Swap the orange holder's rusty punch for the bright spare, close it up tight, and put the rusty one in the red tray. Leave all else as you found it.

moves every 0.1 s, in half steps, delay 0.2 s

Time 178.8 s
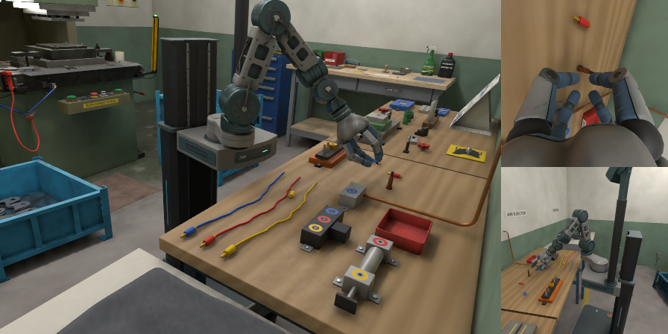C523 R599602510564571471516451414031t500475658i525500658m500525658r475500658e510503526

hold
hold
R511506495
R526514489
R541524483
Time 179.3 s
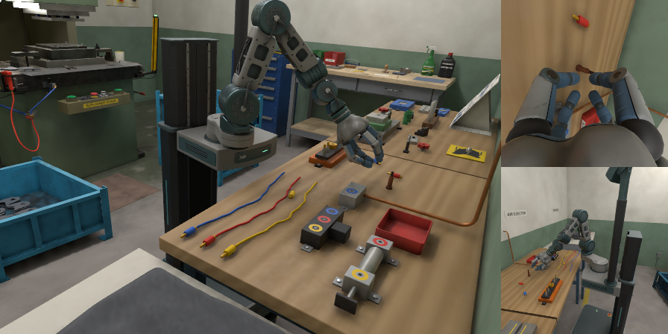C523 R599602510564571471516451415031t500475658i525500658m500525658r475500658e511504525

R546528478
R542532479
R533534483
R523536492e537526499
R517536494e531526498
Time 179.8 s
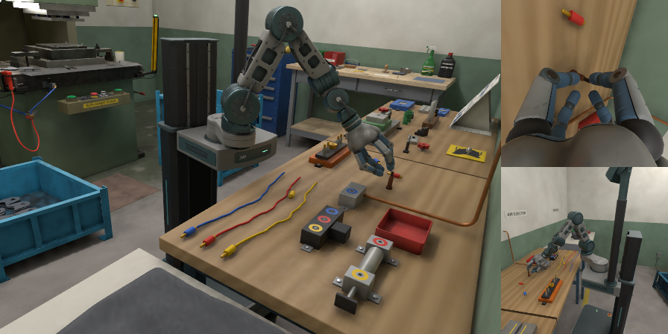C523 R610609505564571471516451414031t500475658i525500658m500525658r475500658e524509525

R513532493
R509526496
R506516499
hold
hold
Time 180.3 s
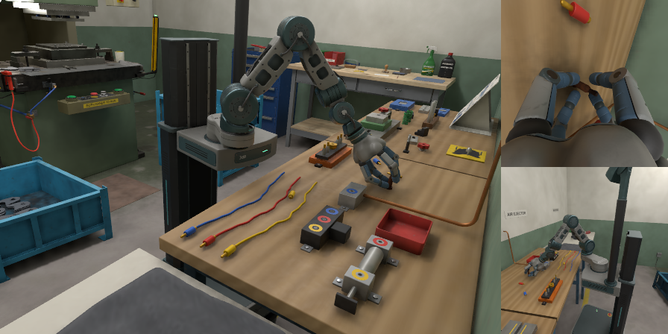C523 R614618504564571471516451415031t500475658i525500658m500525658r475500658e530514525

Rt500506500i494500500m500494500r506500500
Ri489500500m500489500r511500500
Rt500506500i495500500m500494500r508500500
Rt500507500i494500500m500494500r506500500
Rt500504498i496500498m500496498r504500498
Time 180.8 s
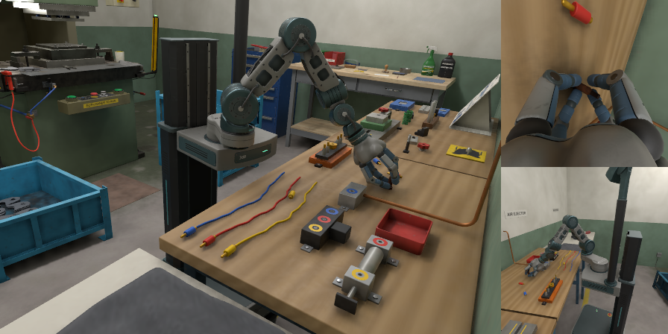C523 R614618504564571471516451415018t500480658i517500658m500517658r482500658e530514525

Rt500508495i489500494m500490494r511500493
Rt500510493i485500491m500486491r517500490
Rt500508496i490500495m500491495r513500493
R500496500i493500496
R500486500
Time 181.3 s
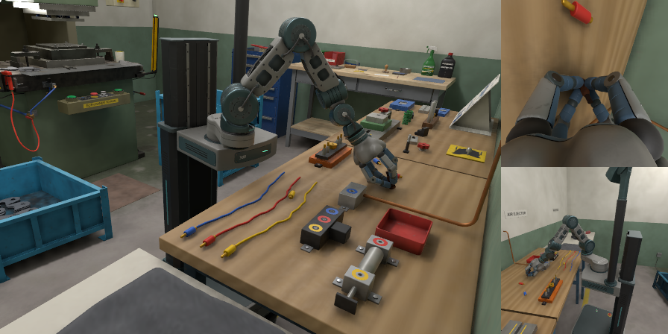C523 R614618504564571471516451415010t500484656i513500655m500513655r484500657e530514525

R498476500
R498464500
R500456500i492500496r512500493
R500462500t500508496i490500495m500490495r514500492
R500474500t500509495i488500494m500489494r516500491
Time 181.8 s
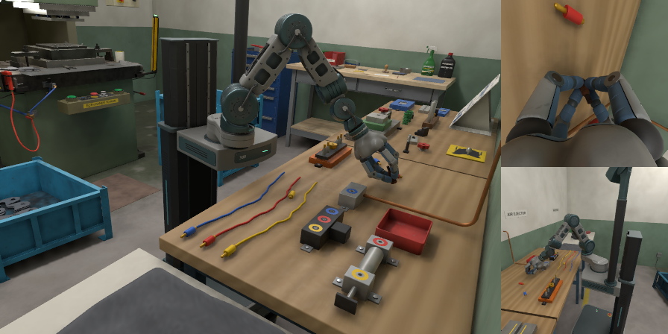C523 R614611504564571471516451415010t500484657i513500655m500513655r484500657e525510524

R500486500t500510495m499488494r517500491
hold
Rm499488494
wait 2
R498490484
R493478467
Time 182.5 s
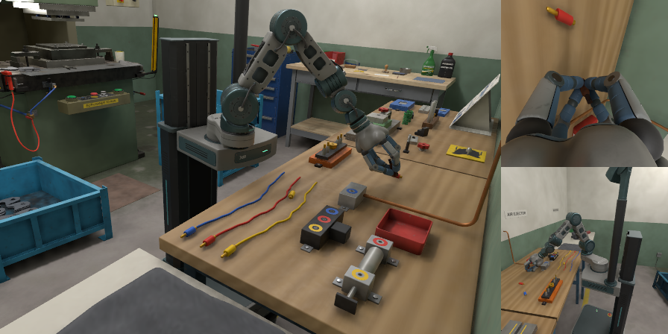C523 R614607504564571471516451415009t500485656i513500655m500513655r485500656e523509524

R487462443
R483454426500500502500
R480458408503502505500
R478470398507506511500
R479484394511508518500
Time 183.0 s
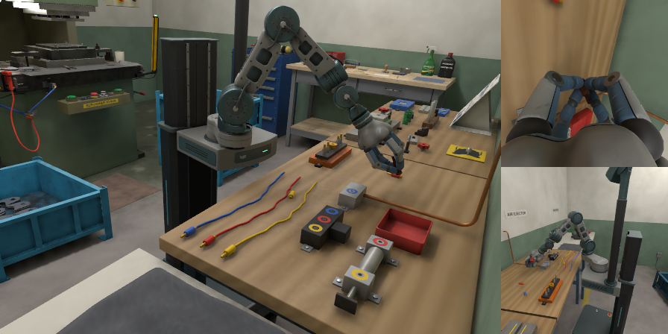C523 R611599491563572471517451414009t500485656i513500655m500513655r485500656e514506517

R478496392512510524500
R478504390513510526500i488499494m499489494r517499490
R478508392515512525500
R480510391515512525500i488499494m499489494r517499490
R481510393515512525500i488499494m499489494r517499490
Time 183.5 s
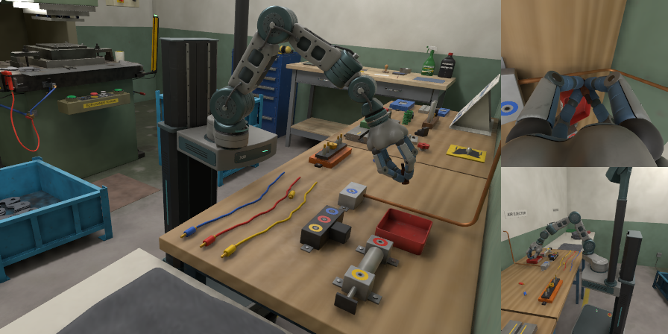C523 R604597463547585475517463409009t500485656i513500655m500513655r485500656e517509504

R481508404512510524500i488499494m499489494r517499490
R485506417509508520500i488499494m499489494r517499490
R488504439508506514500i488499494m499489494r517499490
R491504459504506509500i488499494m498489494r518499490
R495500479i488499494m498489494r518499490
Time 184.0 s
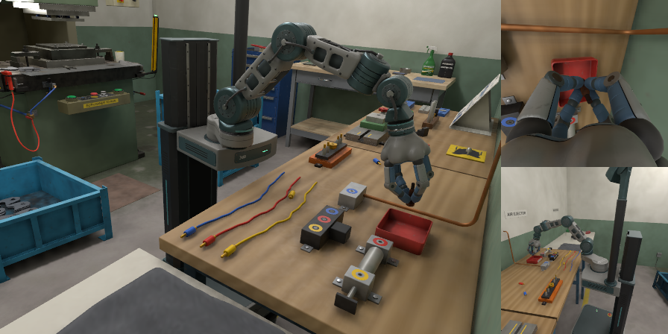C523 R599600438526595483515478404009t500485656i513500656m500513655r485500656e527520491

Ri488499494m498489494r518499490
Ri488499494m498489495r518499490
R500500502500500500500i488499494m498489495r518499490
Ri488499493m498489494r518499489
Ri488499494m498489494r518499490
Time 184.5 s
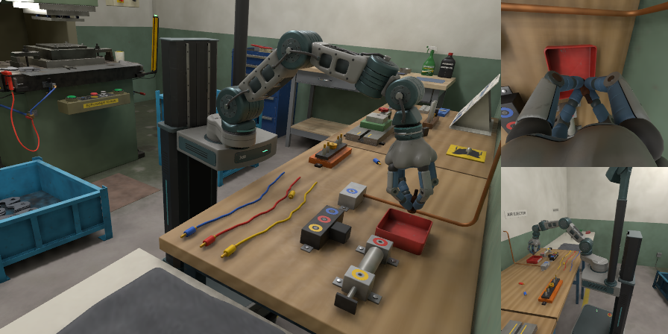C523 R598600434523596483514480403010t500485656i513500656m500513656r485500656e529521490

R500508500i488499494m498489494r518499490
R500524500i489499494m498489494r518499489
R500542500i488499493m498489494r518499489
R500558500i488499493m498489494r518499489
R500558500i489499494m498489495r518499490
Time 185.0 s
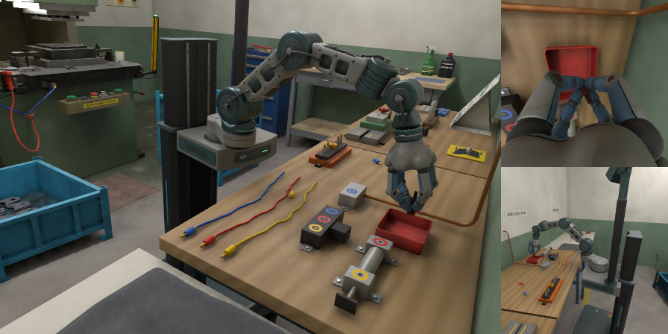C523 R598604434523596484514480403009t500485656i513500656m500513656r485500656e529523489

R500548500i489499494m498489494r518499489
R500532500i489499494m498489494r518499489e502518491
R498524500t500508496i491499496m498492496r516499491
R498516500t500504498i496499498m499496498r508499496
Rt500501500i499500500m500500501r500500501
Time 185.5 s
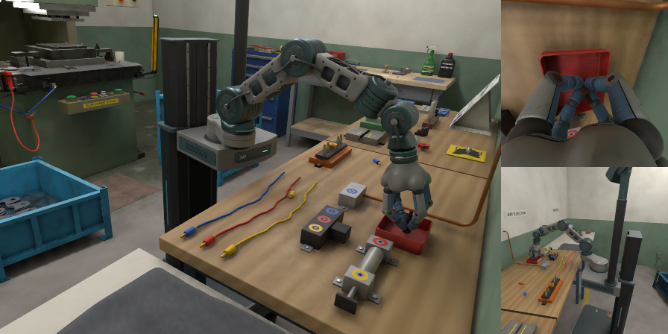C523 R598616434523596484514480403009t500485656i513500656m500513656r485500656e531527487

Rt500498500i502500500m500502500r498500500
Rt500496500i504500500m500504500r496500500
Rt500490500i511500500m500511500r490500500
Rt500490500i512500500m500512500r489500500
Rt500493501i509500501m500509501r492500501
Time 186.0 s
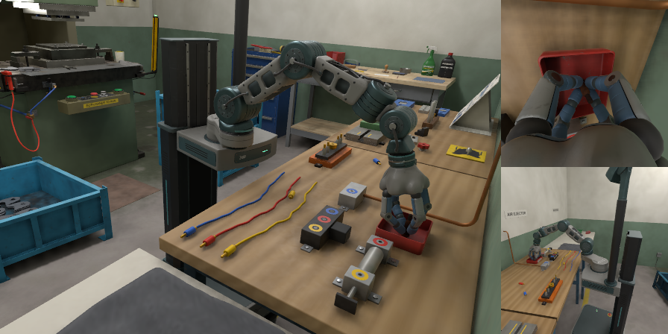C523 R598618435523596484514480403016t500481656i516500656m500516656r482500657e531527487

Rr497500500
hold
hold
R500480500m500501500
R500458500
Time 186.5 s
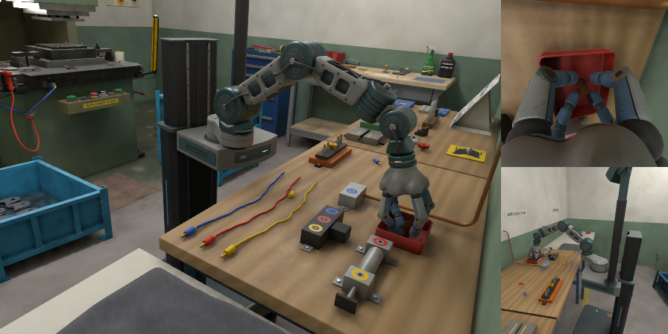C523 R598617435523596484514480403035t500472658i527500657m500527657r473500657e531527487

R500428500
R497408503500500498500
R483400513494500491500
R465408524487500483500t500494500i507500500m500506500r493500500
R451430533481500474500t500488500i513500500m500512500r487500500
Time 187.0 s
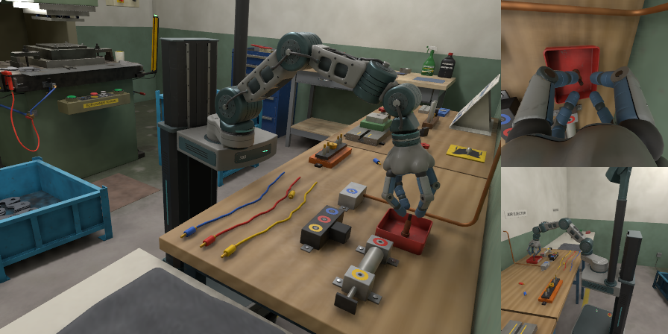C523 R597599435526595482513478403036t500472658i527500657m500527657r473500657e525519491

R444452539480500470500
R441468542479500468500
R441474542479500468500
R444478539480500472500
R453482533483500475500
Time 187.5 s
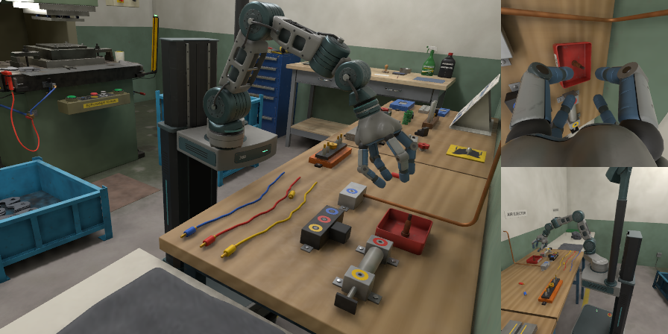C523 R584585445549580465504457410059t500461658i539500657m500539657r461500657e498504506

R467488525487498481500
R477492516491498488500
R487496507497500495500
hold
hold
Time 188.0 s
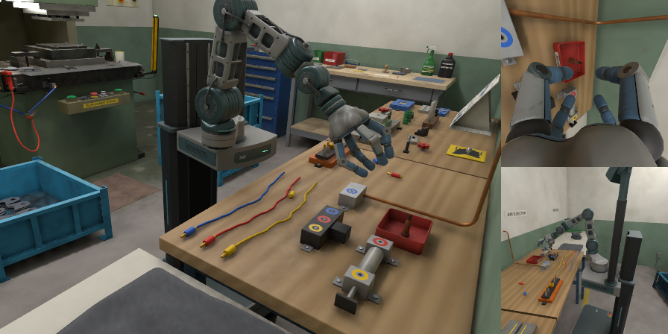C523 R576582450561567457497447415060t500460658i540500657m500539657r460500657e485501513

hold
hold
hold
hold
hold
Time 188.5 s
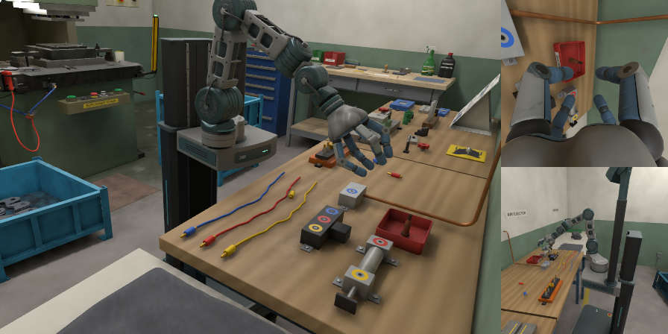C523 R576582450561567457497448415060t500460658i540500657m500539657r460500657e485501513

hold
hold
hold
hold
hold
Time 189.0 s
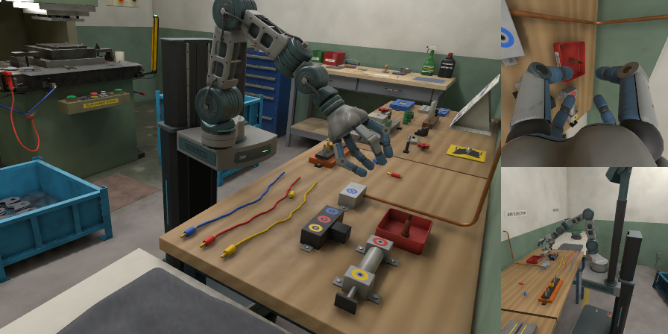C523 R576582450561567457497448415060t500460658i540500657m500539657r460500657e485501513

done
